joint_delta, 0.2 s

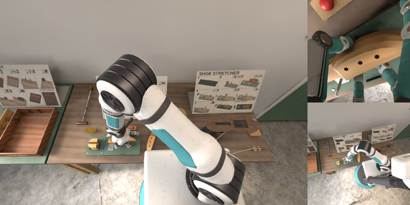R joints -57 45 120 -16 10 -110, 309 359 38, 8 3 -100, -100 -5 -8, 39, tips 0 -29 147, 89 -29 145, 16 22 146, -16 21 147, -95 -30 143. Torso joints 745. Base. Camera 11 188 917, 54 -2 -84, -3 -100 0

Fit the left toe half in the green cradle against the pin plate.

R500500500500500501501t500499500i500500500m500501500r500501500l500500500 B500500500
